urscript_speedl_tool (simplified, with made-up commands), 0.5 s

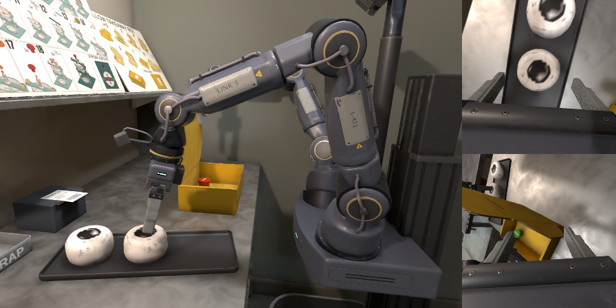R -110 125 1061, -22 74 -64, -36 55 75, 80. L -163 265 538, -25 97 -5, -22 0 98, 110. Base. Camera 365, 1 24 97, 100 -3 0

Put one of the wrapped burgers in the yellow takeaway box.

right: speedl(in_tool([0.000, 0.000, 0.000, 0.00, 0.00, 0.00]), a=5)
right: rq_move(69)
left: speedl(in_tool([-0.005, -0.003, 0.123, 0.00, -0.01, 0.00]), a=5)
left: rq_move(7)
set_base([0.000, 0.000, 0.000])
